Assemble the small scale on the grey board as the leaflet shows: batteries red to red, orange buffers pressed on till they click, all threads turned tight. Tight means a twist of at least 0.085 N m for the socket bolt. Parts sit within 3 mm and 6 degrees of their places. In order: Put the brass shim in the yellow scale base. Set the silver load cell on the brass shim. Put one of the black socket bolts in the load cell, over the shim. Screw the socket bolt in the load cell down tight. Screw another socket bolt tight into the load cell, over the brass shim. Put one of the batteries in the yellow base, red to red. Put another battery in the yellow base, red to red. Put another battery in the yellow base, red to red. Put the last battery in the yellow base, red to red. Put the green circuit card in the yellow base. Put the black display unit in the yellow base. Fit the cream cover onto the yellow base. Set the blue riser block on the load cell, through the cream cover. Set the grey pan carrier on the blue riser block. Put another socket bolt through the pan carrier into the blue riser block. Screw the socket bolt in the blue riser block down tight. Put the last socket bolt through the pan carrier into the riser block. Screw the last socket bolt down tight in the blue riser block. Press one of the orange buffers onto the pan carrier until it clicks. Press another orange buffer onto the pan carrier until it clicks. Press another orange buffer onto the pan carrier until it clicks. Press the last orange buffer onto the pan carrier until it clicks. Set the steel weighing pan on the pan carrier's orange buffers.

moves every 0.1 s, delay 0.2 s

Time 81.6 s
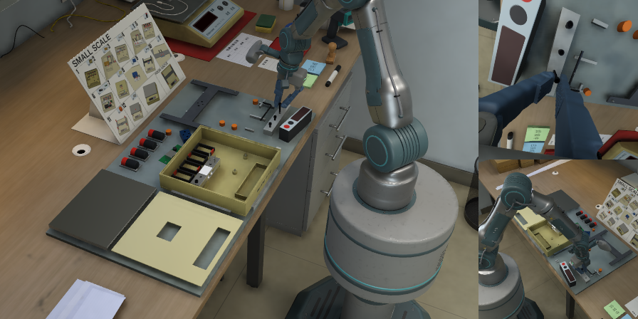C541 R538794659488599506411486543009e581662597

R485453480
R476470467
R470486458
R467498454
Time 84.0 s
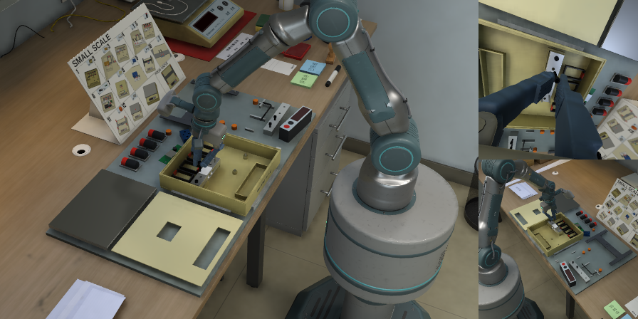C541 R477788575488599507411486542009e557661561

hold
hold
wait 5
R502498502
hold
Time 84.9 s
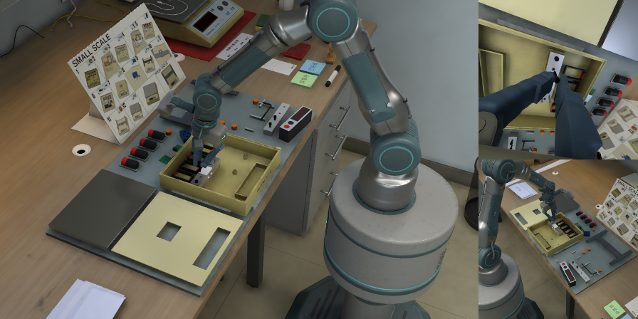C541 R477788575488599507411486542009e557661561

hold
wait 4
R501503500
R501508500501499501500
R501510500
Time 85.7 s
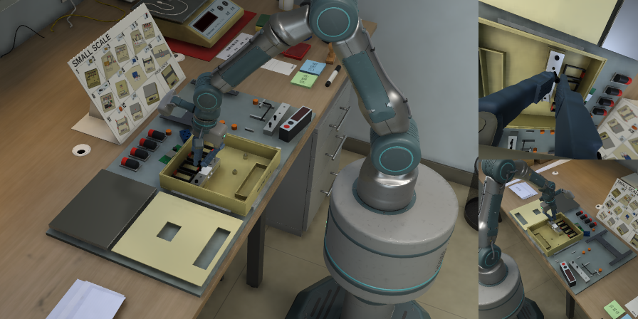C541 R478788575488599507411486542009e557661561

R501508499501500502500
R501506500
R502505500
R501504500
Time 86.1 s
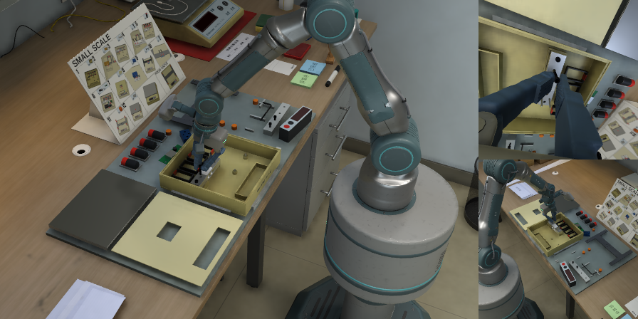C541 R478792575486599508410484542009e555662561

R501503500
R501501500
hold
hold
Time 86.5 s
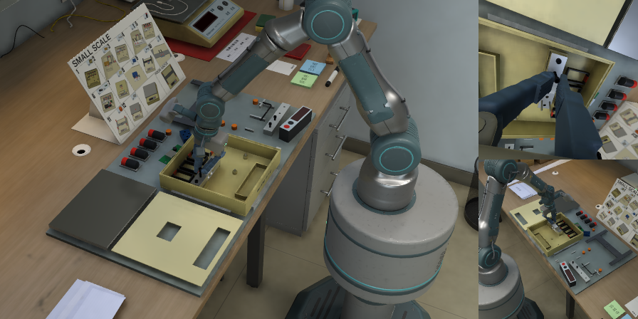C541 R478795575486599508411484542009e554663561

R501506500
R501512500
R501509500
R501502500500500500509
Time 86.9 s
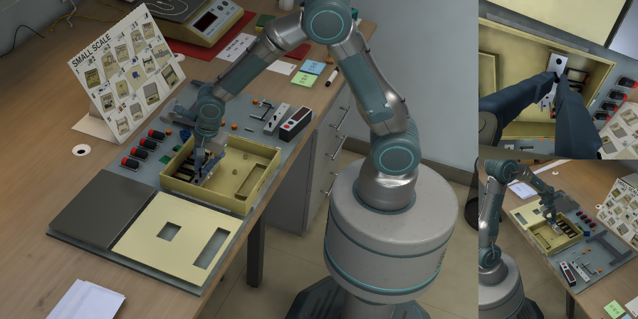C541 R478797575486599508411484542009e552664562

hold
hold
hold
hold
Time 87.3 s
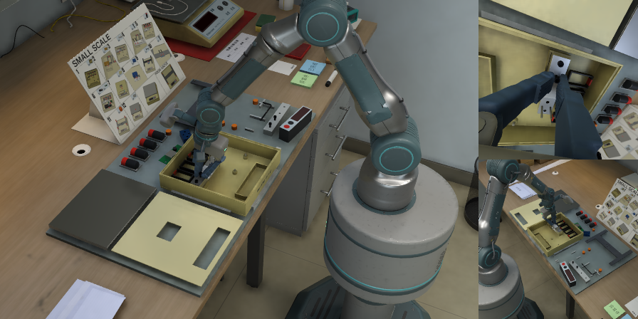C541 R478798575486599508411484542016e552664562

hold
R500498498496517495500
R498497495491534490500
R494498494491540491500
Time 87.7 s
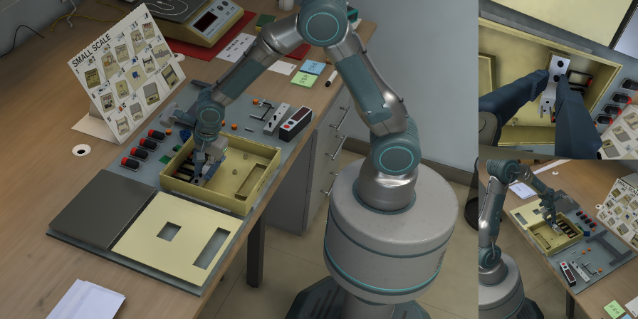C541 R478798575490599507414487550018e551665562

R493499495494538494500
R497499495497524497500
R503499495
R510499499
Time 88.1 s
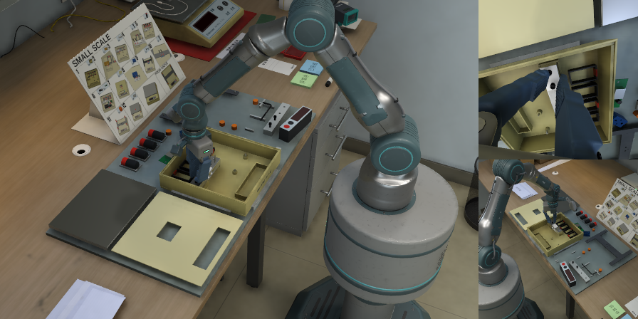C541 R475798572501600500449501586018e545669563

R516499503500500500500
R520499506
R519499506
R512499506
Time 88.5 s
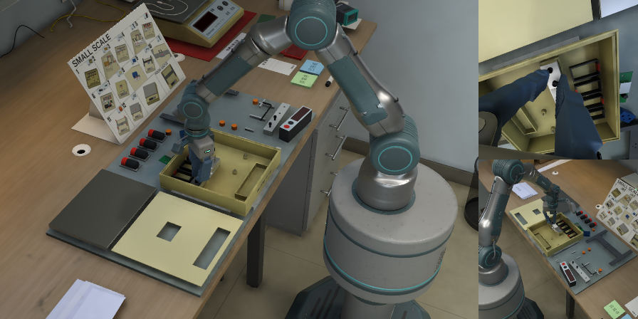C541 R479798574500600500451500587018e548667564

R503498504
R489498496
R478499489
R485500488
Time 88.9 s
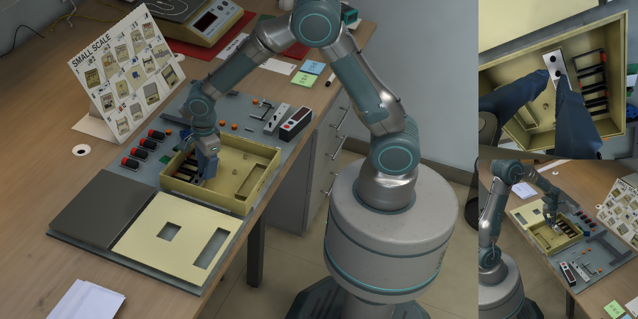C541 R479798575501600500451500587018e548667564

R498499492
R510498499
R516498504
R521498506
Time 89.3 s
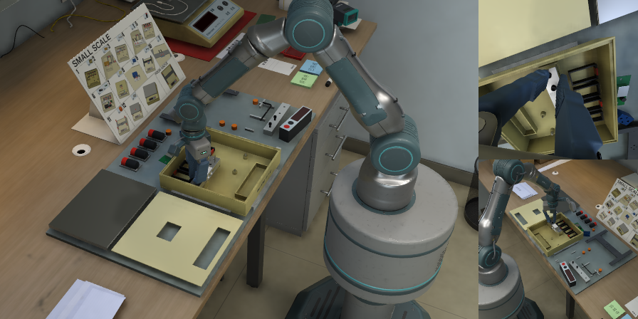C541 R475798572500600500450500587018e546669563

R520498506
R513499506
R503499504
R489498496
